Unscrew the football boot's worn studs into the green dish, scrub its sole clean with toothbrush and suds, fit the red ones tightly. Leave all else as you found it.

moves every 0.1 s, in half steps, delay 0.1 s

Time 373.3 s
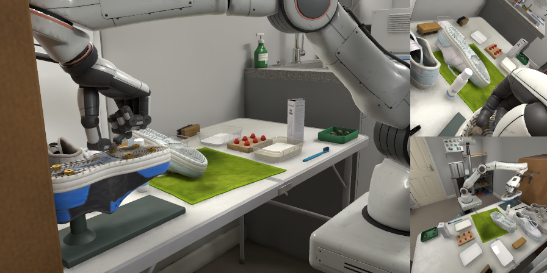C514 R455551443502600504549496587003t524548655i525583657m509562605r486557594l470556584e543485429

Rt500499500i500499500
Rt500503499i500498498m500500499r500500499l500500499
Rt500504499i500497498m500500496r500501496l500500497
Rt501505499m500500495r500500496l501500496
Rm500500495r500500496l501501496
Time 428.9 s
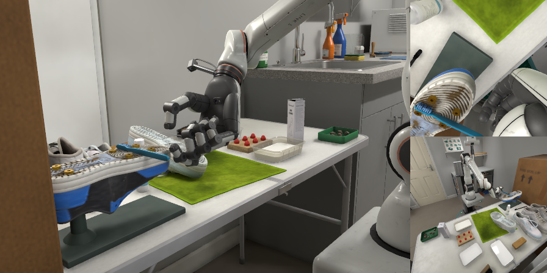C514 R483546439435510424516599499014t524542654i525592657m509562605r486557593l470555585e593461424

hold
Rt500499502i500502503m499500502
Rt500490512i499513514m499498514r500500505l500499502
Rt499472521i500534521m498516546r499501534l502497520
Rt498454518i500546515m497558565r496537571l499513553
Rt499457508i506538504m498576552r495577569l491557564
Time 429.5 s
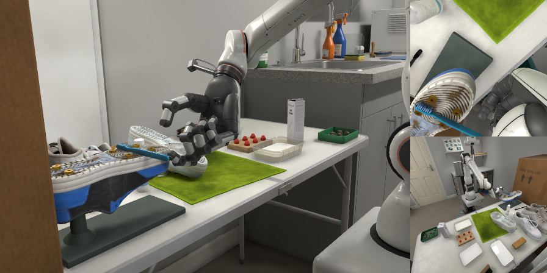C514 R483546439435510424516599499052t524521673i524620677m507569642r485555619l472552600e593461424

Rt498474499i503518498m499557521r498577537l489589536
Rt499489498i504505499m500530502r501546506l489573503
Rm500516499r501521498l499532492
Ri502501500r500513498l501510495
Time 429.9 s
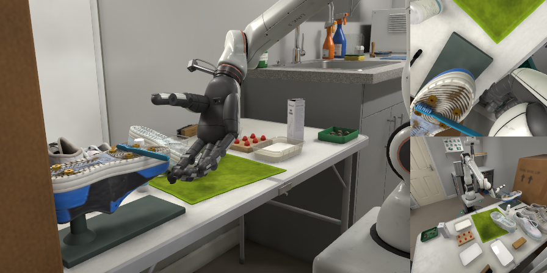C514 R483546439435510424516599499136t522486676i528648677m506639678r482637674l459638651e593461424

hold
R501486498507498497500t500505501i500494501m500491500r500493500l500493503
R498462496518494490500t500510501i500488501m500488500r500488500l500490505
R494452491534490479500t500514501i500487500m500488500r500488500l500490505
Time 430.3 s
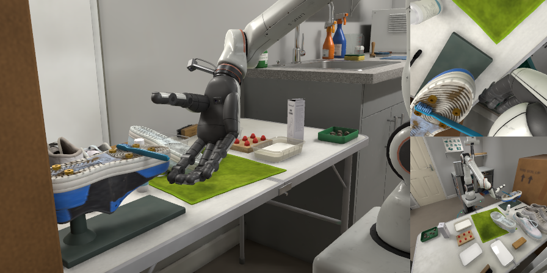C514 R483546439436512424517599501136t522486676i530646678m506646678r482647673l461642648e594460424

R488462485551486470500t500513500i500490499m500488500r500489500l500493503
R483472482561484465500t499512500i500489500m500488500r500488500l500489502
R482476480563486466500t499512500i500487500m500488500r500488500l500490502
R482478480564488469500t500512500i500487500m500488500r500488500l500490500
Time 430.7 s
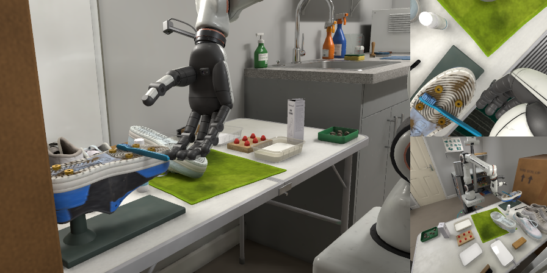C514 R481540437449550430535587536104t522503677i530629678m506629678r482629673l461627655e597460421

R483480478563490471500t500511500i500488500m500488500r500488500l500488500
R481482477560492471500t500510500i500488500m500488500r500488500l500489500
R482484475562494472500t500510500i500488500m500488500r500488500l500488500
R484488473563494473500t500510500i500488500m500488500r500488500l500488500
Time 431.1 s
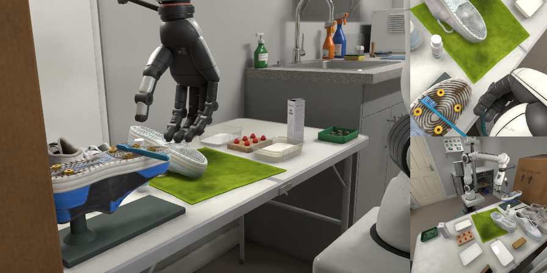C514 R479537434470586460548550572073t521518677i530612678m506613678r482613673l461611655e589461421

R484492473560496476500t500510500i500488500m500488500r500488500l500488500
R486504477550498479500t500510500i500488500m500488500r500488500l500488500
R491522485531500488500t500510500i500488500m500488500r500488500l500495500
R497530493515500495500t500511500i500495500m500495500r500495500l500496500
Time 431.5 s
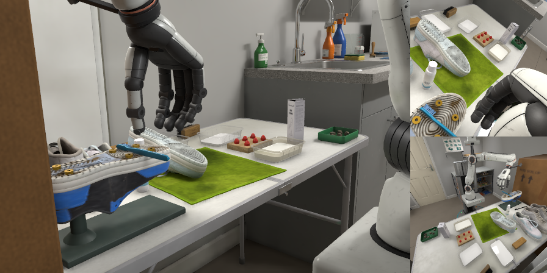C514 R476536431488599501551505586044t521531677i529596678m506597678r482597673l461596655e573464415

Rt500511500i500496500m500495500r500496500
Rt500503499i500497499m500498499
Rt500501500i500499500m500498500
R502500501t500501500i501500500
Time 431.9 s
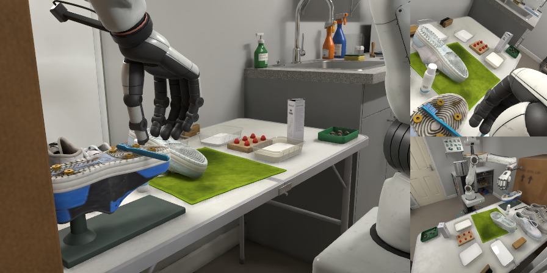C514 R475540431491599508551498586024t521543677i529588678m506589678r482590673l461592655e570465413

Rt500501500
Rt500503500i500499500m500499500
Rt501509498i499496499m500497499
Rt500501500i499500500m500499500
Rm500501500
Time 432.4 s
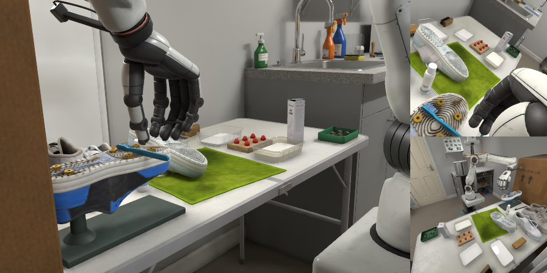C514 R475540431491599507551498586020t522546676i530587678m506587678r482589673l461592655e570465414

Ri500502501
hold
R502506501
R502520501
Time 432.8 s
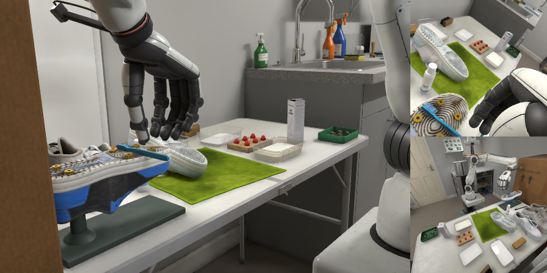C514 R475540431491599507551498586022t521545676i529588678m506588678r482589673l461592655e570465414

R503532502
R502532501
R502528501
R503522499
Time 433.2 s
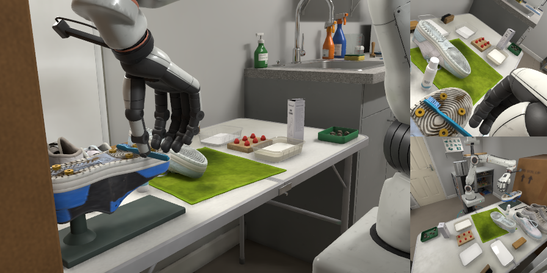C514 R475548431491599508551498586022t521545676i529588678m506588678r482589673l461592655e568466413

R504514500
R502506501
hold
hold
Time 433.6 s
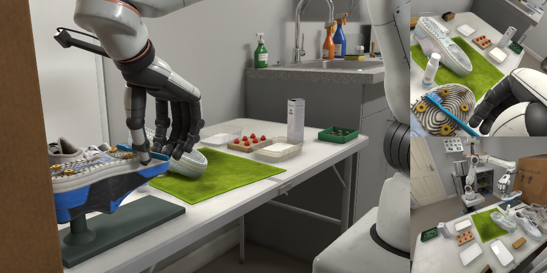C514 R475550431491599507551498586022t521545676i529588678m506588678r482589673l461592655e568466413

hold
Rt500505500i500494500m500495500r500495500l500494500
hold
Rt500505500i500493499m500495500r500494500l500494500
Rt500504500i500494499m500495500r500495500l500494500
Rt500504500i500495500m500495500r500495500l500494500
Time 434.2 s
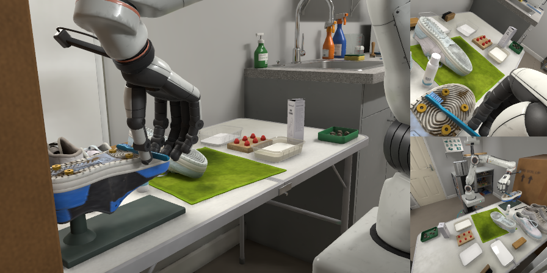C514 R475550431491599507551498586010t522550676i529581678m506583678r482583673l460585655e568466413

Rt500504500i500496500m500495500r500494500l501494500
Rt500504500i500495500m500495500r500494500l501496500
Rt500499500i501500500m500495500r500495500
Rt501515495i500492497m500498498r500496500l500497500
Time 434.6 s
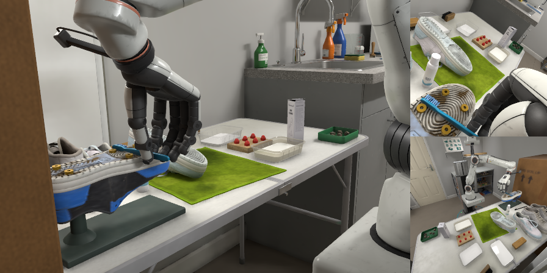C514 R475550431491599507551498586003t521552677i529577679m506577678r482577673l461578655e568466413

Rt503532487i499484493m500495496
Rt506545478i498476489m501491494
Rm501490495r501492496
R502498501t504542479i496474488m501489495l500499500
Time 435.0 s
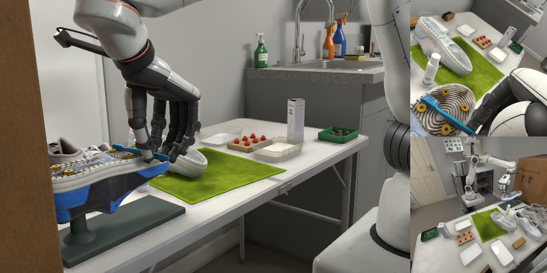C514 R475550431491599507551498586000t522556676i532576678m506576677r482574674l461575655e568466413

hold
hold
Ri503472487r501498499
hold
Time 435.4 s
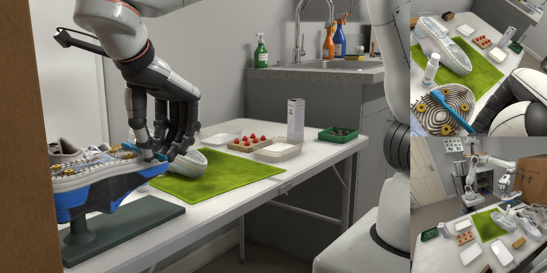C514 R475550431491599507551498586000t523557675i523578678m506574676r483568671l461574655e568466413

hold
R502496501
R502492501t500541480r500497499
R502488501
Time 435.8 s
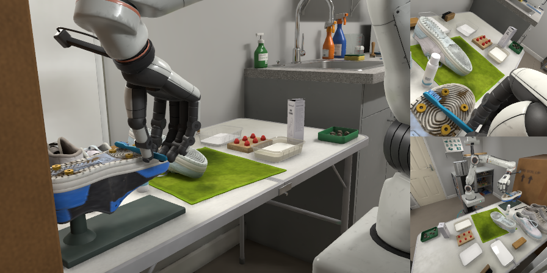C514 R475550431491599507551498586000t526557675i532577679m506574677r483571672l461574655e568466413

R502482501
R502474501
R502464501t499541480r501495498
R502466501
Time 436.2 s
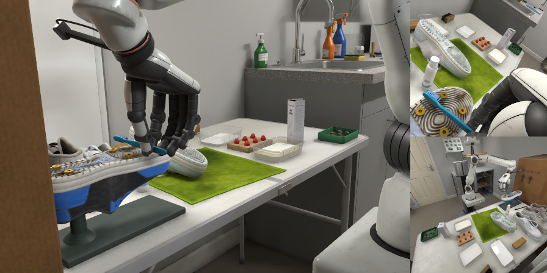C514 R475545431491599507551498586000t526557676i532577679m506574677r483571672l461574655e569466414

R502482501
hold
Rt498541480i496472487
hold
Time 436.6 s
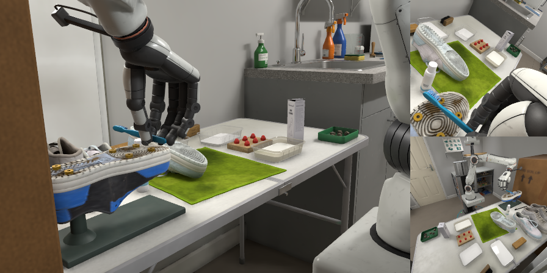C514 R475542431491599507551498586000t525557676i532577679m506574677r483571672l461574655e569466414

R507490507497502501500
R518470525491506499500
R536462553481512500500t498540480i499470486
R558474585468520502500
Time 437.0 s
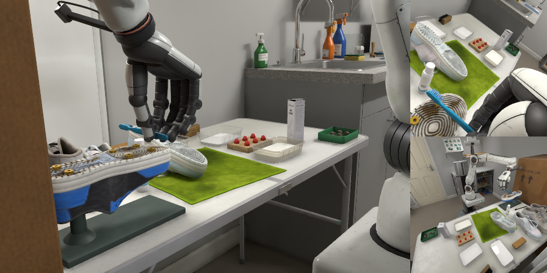C514 R477539433491599505553501585000t525557675i528578679m506574677r483570672l461574655e571465415

R573488606461526502500
R576492610460528504500t497540480
R574492604464528506500
R574494602466528505500
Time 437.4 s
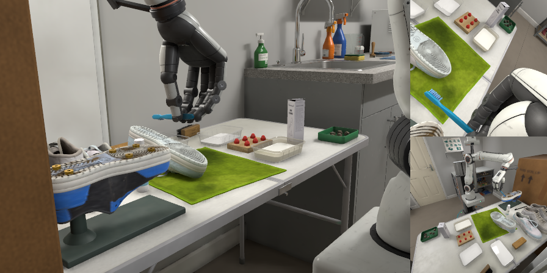C514 R491535452487597479567524571000t525557675i531578679m506574677r483570672l461574655e583462422

R573498599468530506500
R571502595469530509500t496540481
R572504596469530509500
R573508595469532512500
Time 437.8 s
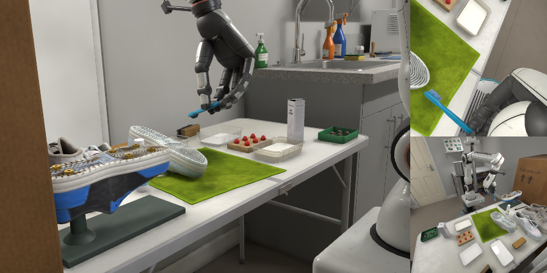C514 R506535472474587459577545545000t525557676i531578679m506574677r483570672l461574655e588461426

R573512595469534512500
R577514597468536513500
R578518598469538516500t495540480m500491496
R580522599472540518500
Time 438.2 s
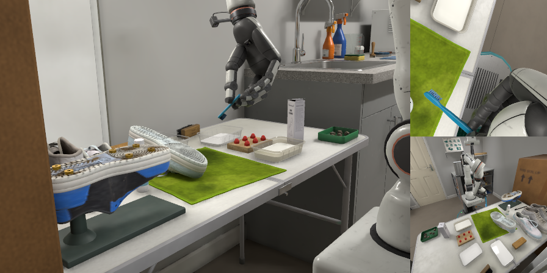C514 R521536493453571448579560511000t525557676i531578679m506574677r483571672l461574655e588462435

R583528598471544520500
R581530597471544520500
R581534597472546523500
R580534594474548524500
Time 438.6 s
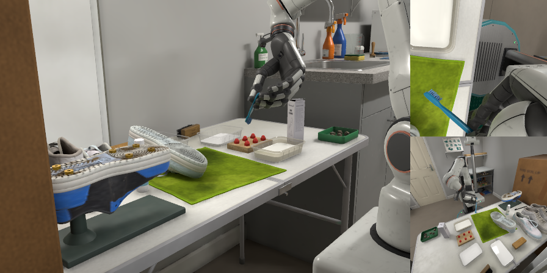C514 R538541514427550453566570472000t524557676i531578679m505574677r483571672l461574655e590467452

R580534592476548523500
R576534587479548522500t494540480m501491495
R568530577482546522500
R548520555488534516500
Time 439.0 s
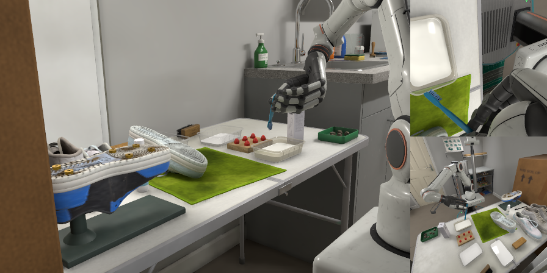C514 R554547536407527475537570439000t524557676i531578679m505574677r483571672l461574655e600475469

R522508525494518506500
hold
hold
Rt493539480i497470485
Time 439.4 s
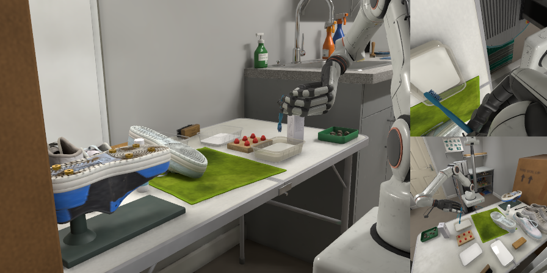C514 R560550545402519489521568430000t524557676i531578679m505574677r483571672l461574655e605479473

hold
hold
R496500495
R494500494
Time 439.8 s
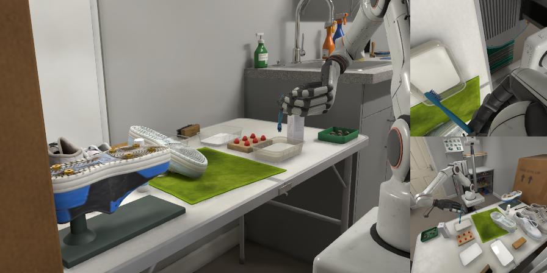C514 R560550544402519489521568430000t523557676i529577678m505574677r483571672l461574655e605479473

hold
hold
hold
R498522496t492539480i498469485
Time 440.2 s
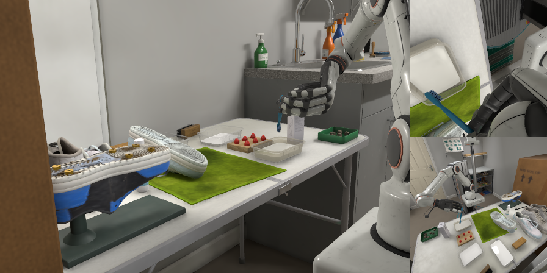C514 R560550544402519489521568430000t523557676i529577678m505574677r483571672l461574655e605478473

R495546497
R495560497
R498556496
R500542496500500500500
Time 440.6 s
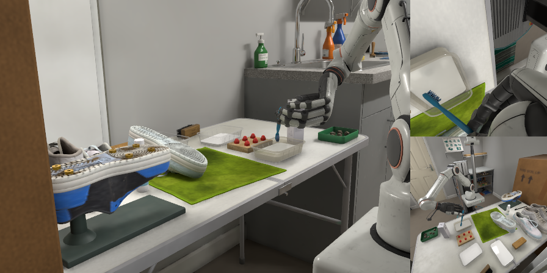C514 R559560544402519489521568430000t523556676i531577678m505575677r483572673l461574655e605480475

R501524498
hold
hold
R499498497
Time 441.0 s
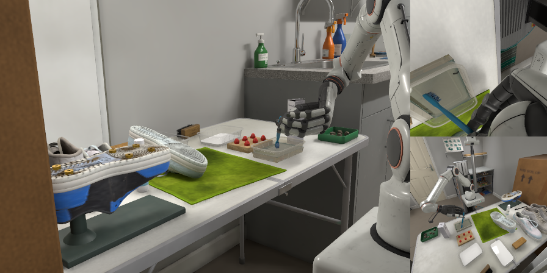C514 R559565544402519489521568430000t523556676i531577678m505575677r483572673l461574655e605482477

R499494497
R501470498
R501442498
R499420497
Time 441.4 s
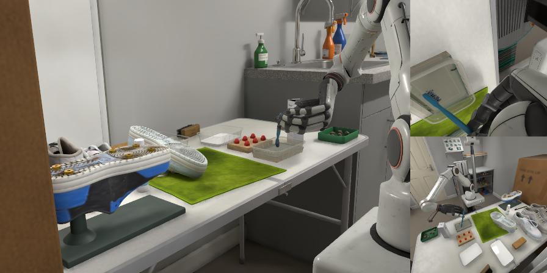C514 R559559544402519489521568430000t523556676i531577678m505575677r483572673l461574655e605480475

R495414492
R482414475503496502500t491539480
R466422456508492502500
R449446431510490504500
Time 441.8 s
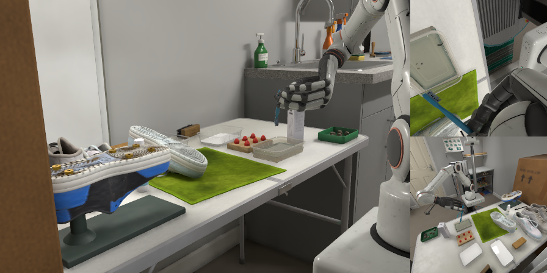C514 R555541539403519488522570433000t523556676i531577678m505575677r483572673l461574655e603473466

R438472410511488505500
R432486401513486506500
R431490399516486505500
R431492399514486504500
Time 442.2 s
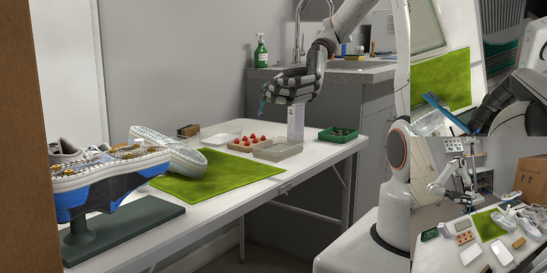C514 R540537518403517481525578442000t523556676i531577678m505575677r483572673l461574655e598465447

R431492399513484506500
R430492400513484506500
R432492401513484506500
R431492399513484506500
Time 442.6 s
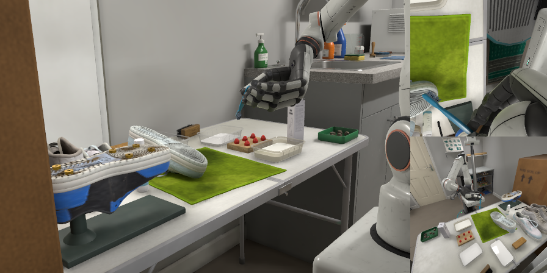C514 R525535497405515473527584454000t523556676i531577678m505575677r483572673l461574655e597461429

R431494399513484506500
R433494400512486507500
R430492400511486509500
R432492401512484507500
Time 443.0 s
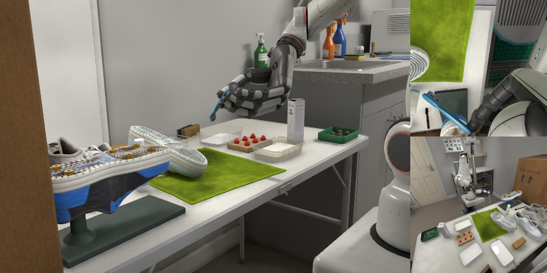C514 R511534477407513466526589463000t523556676i531577678m505575677r483572673l461574655e600460418

R432492401512484507500
R430492400511484509500
R431492403510486511500
R432494401510486511500
